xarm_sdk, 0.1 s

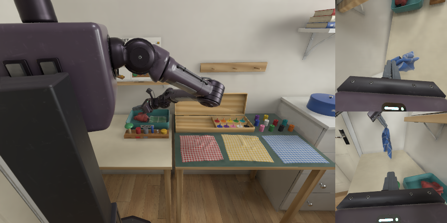R 461 -185 1034, 43 84 -34, 90 -43 7, 0. L 624 219 1115, 55 -30 -78, -80 11 -60, 1. Base. Camera -431 -200 1482, 86 -19 -48, -23 -97 -2
right.set_servo_cartesian([460.6, -185.0, 1033.6, 168.4, -69.8, 75.2])
right.set_gripper_position(0)
left.set_servo_cartesian([623.7, 219.0, 1115.3, -142.6, -10.4, -105.6])
left.set_gripper_position(11)
base.move(0.0, 0.0, 0.0)

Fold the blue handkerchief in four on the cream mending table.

right.set_servo_cartesian([460.5, -184.9, 1033.7, 168.3, -69.8, 75.2])
left.set_servo_cartesian([616.0, 198.7, 1149.2, -139.0, -13.6, -109.9])
left.set_gripper_position(0)
base.move(0.0, 0.1, 0.0)
